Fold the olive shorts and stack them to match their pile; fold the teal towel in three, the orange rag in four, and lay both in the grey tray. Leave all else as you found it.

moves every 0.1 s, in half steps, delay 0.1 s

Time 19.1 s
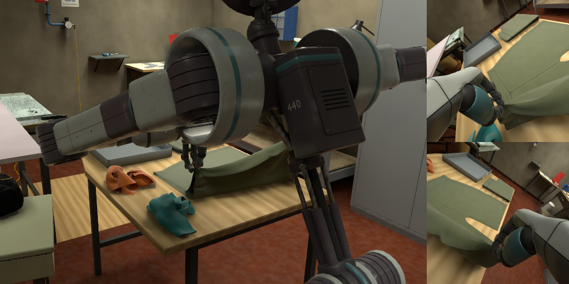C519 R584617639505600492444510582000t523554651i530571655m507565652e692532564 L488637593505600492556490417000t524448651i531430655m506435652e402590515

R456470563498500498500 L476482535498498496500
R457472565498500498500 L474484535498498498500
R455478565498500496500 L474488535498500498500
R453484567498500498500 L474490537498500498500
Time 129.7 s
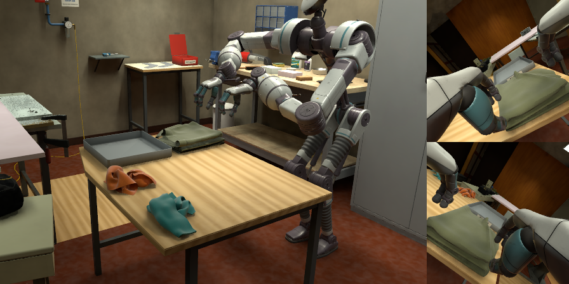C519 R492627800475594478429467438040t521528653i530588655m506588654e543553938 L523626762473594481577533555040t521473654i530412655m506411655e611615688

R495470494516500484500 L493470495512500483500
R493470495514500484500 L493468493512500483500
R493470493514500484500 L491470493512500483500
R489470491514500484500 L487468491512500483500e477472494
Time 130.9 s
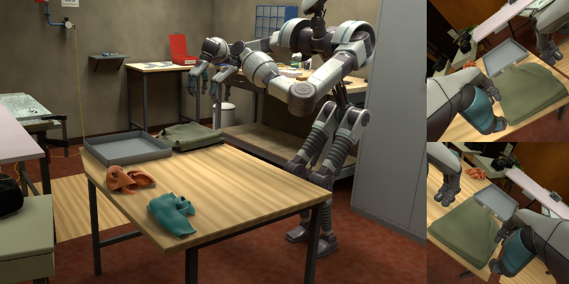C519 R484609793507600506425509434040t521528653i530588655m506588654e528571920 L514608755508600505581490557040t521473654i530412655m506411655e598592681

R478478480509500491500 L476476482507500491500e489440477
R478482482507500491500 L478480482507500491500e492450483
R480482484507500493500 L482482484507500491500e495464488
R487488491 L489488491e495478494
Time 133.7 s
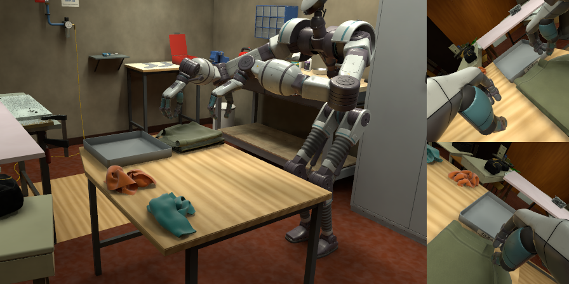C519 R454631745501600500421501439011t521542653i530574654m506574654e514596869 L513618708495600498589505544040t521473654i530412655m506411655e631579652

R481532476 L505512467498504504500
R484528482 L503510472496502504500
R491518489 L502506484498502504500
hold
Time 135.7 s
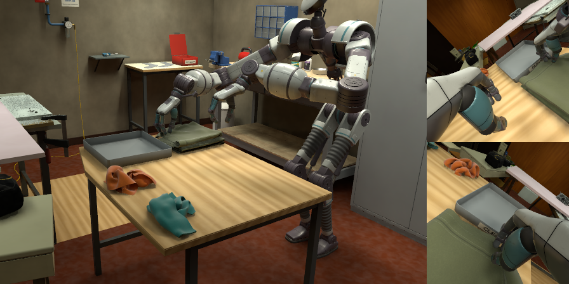C519 R447650744500600500421500439011t521542653i530574654m506574654e516602865 L514620701492600497590509542040t521473654i530412655m506411655e639580649

R481514526
R484500524
R490486519e494484517
R494474515
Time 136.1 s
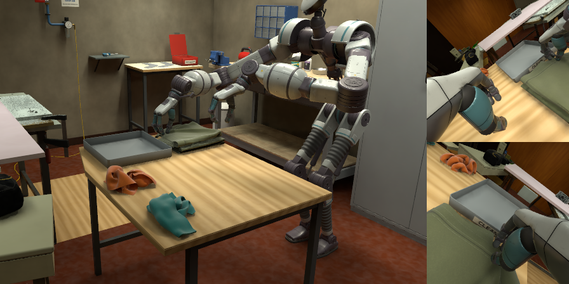C519 R444651749500600500421500439011t522542653i530574654m506574654e517602868 L514620701492600497590509542040t521473654i530412655m506411655e639580649

R497466510
R505464506
R508466503
R509470505
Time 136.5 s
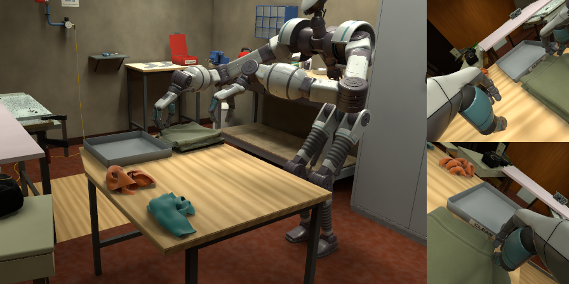C519 R444644751500600500421500439011t522542653i530574654m506574654e515599871 L514620701492600497590509542040t521473654i530412655m506411655e639580649

R509470505
R511470505
R513472505
R512472503
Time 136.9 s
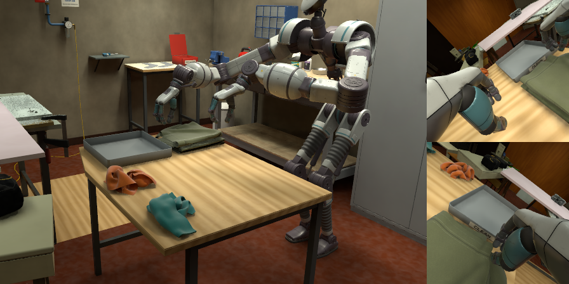C519 R446638752500600500421500439011t522542653i530574654m506574654e515597872 L514620701492600497590509542040t521473654i530412655m506411655e639580649

R514474502
R514476502
R516478502
R514478502
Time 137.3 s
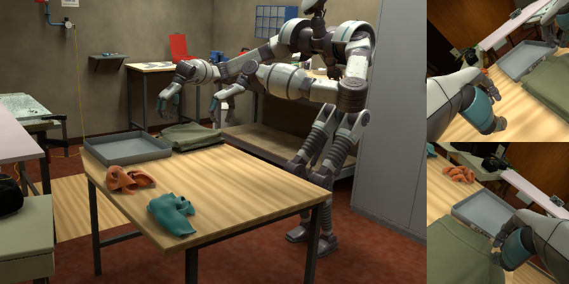C519 R449633753500600500421499439011t522542653i530574654m506574654e515595874 L514620701492600497590509542040t521473654i530412655m506411655e639580649

R516480502
R514482500
R514486499
R508492499
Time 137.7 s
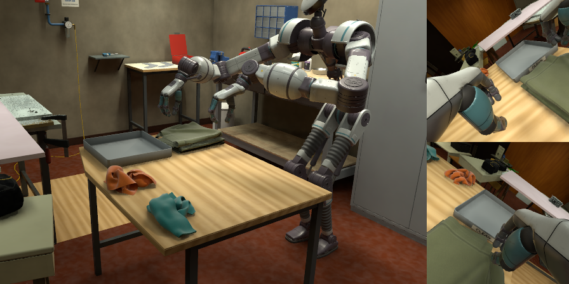C519 R452629753500600500421500439011t522542653i530574654m506574654e514594875 L514620701492600497590509542040t521473654i530412655m506411655e639580649

hold
R500500500
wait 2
B502502500
B506507500
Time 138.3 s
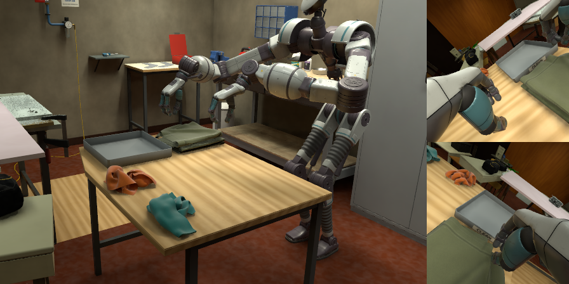C519 R453628753500600500421500439011t522542653i530574654m506574654e514594876 L514620701492600497590509542040t521473654i530412655m506411655e639580650

B511512500
B516516500
B521521500
B525525500
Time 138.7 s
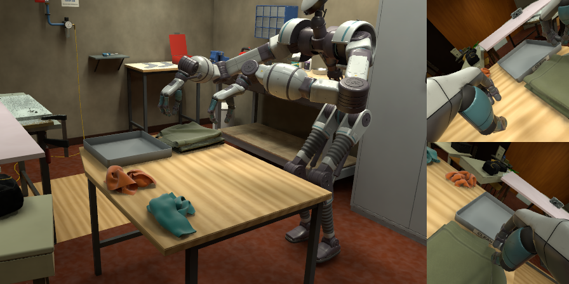C519 R452628748500600500421500439011t522542653i530574654m506574654e513594870 L513620695492600496590509542040t521473654i530412655m506411655e638580644

B528528499
R500500498 B530531500
B533534500
B535536500
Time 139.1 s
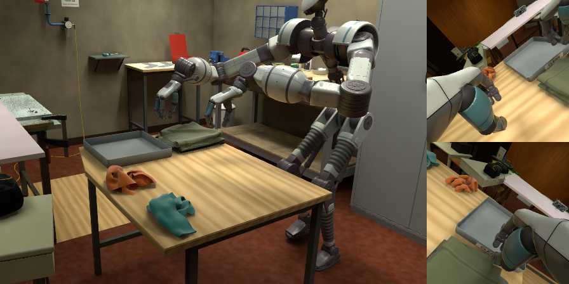C519 R449628732500600500421500439011t522542653i530574654m506574654e510594854 L509620679492600496590509542040t521473654i530412655m506411655e634580628

B536538499
B537538500
B537538500
B537538500
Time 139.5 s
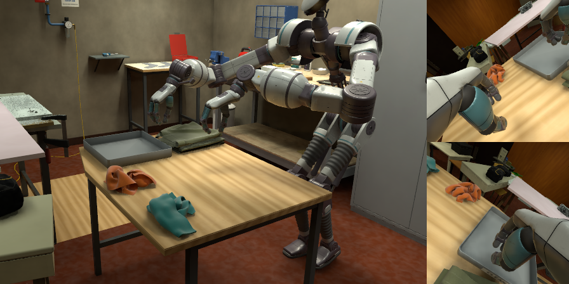C519 R445628710500600500421500439011t522542653i530574654m506574654e506594832 L505620658492600497590509542040t521473654i530412655m506411655e630580606

B536537499
B534535499
B532533500
B529530500
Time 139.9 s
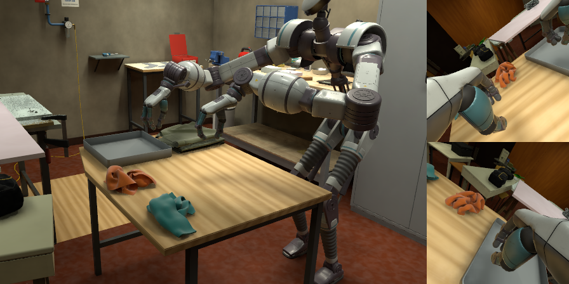C519 R440628689500600500421500439011t522542653i530574654m506574654e502594811 L501620636492600497591509542040t521473654i530412655m506411655e626580585

B526527500
B522523500
B518519500
B514514500
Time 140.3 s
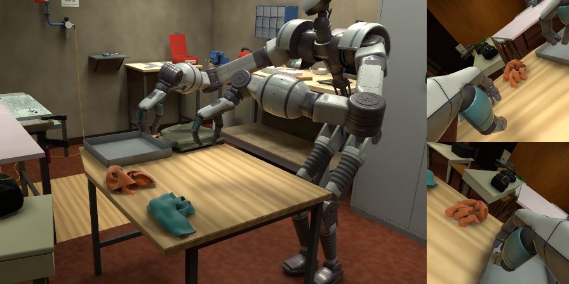C519 R438628672500600500421500439011t522542653i530574654m506574654e499594795 L498621620492600497591509542040t521473654i530412655m506411655e623580569

B509509500
B504504500
hold
hold
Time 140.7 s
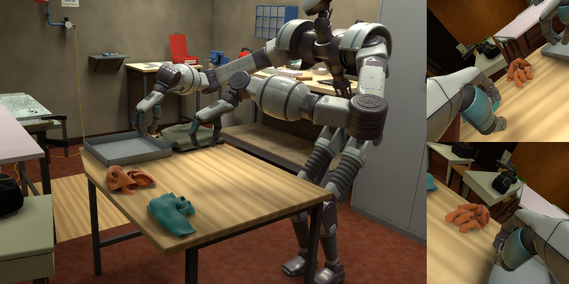C519 R436628666500600500421500439011t522542653i530574654m506574654e498594789 L497621614492600497591509542040t521473654i530412655m506411655e622580563

hold
hold
hold
hold
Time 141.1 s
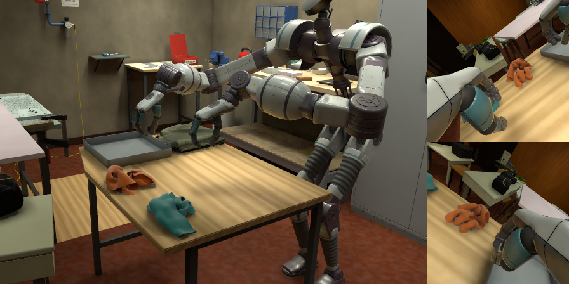C519 R436628667500600500421500439011t522542653i530574654m506574654e498594789 L497620615492600497591509542040t521473654i530412655m506411655e622580563

hold
R509500487t500499500i500501500m500501500 L503502490
R517500472t500495500i500505500m500505500 L506504477500498500500t500502499i500498500m500498500
R524502461t500492500i500508500m500508500 L507508467
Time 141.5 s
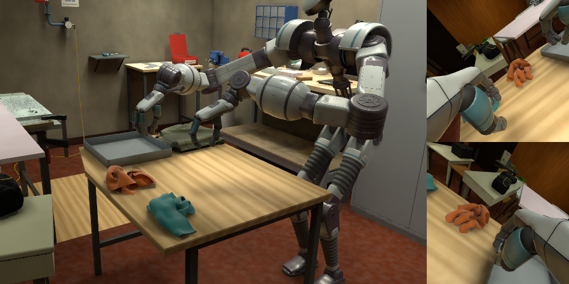C519 R437628666500600500421500439012t522542653i530574655m506574654e498594789 L497620614492600497591509542040t521473654i530412655m506411655e622580563

R526502459500500502500t500490500i500510500m500510500 L506508463500498500500t500502500i500498500
R529502455498500502500t500490500i500510500m500510500 L508508461500496500500
R531502452 L508508459500496500500
R533502448498500502500 L509508457500496500500e525492491
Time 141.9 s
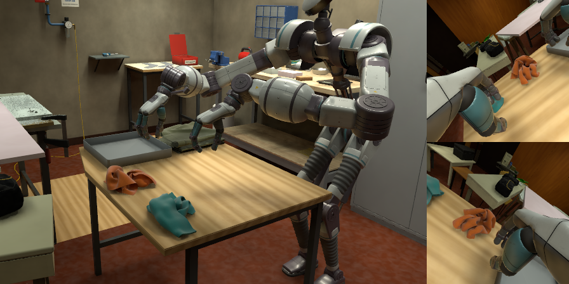C519 R442628657499600499421499439033t521532653i530585654m506585654e498597782 L499622607492600496590509544045t521475653i530410655m506410655e627580561

R534502446 L509508453500496500500e527490489
R536502442 L511508451500496500500e527494491
R538504440500500502500 L511512449500496500500e529496491
R538500438498500502500 L510510447500496500500
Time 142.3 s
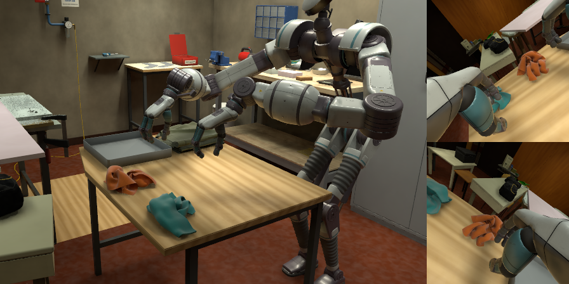C519 R449629646498600498421498439040t521528653i530588654m506588654e498600773 L501624597493600496588508546045t521475653i530409655m506410655e632578559

R540500437498500502500e500508448 L510510447500496500500
R541502435498500502500e502508445 L510510447500496500500
R541504435e504510443 L512512442498494502500
R541504435498500502500e508512443 L512512444
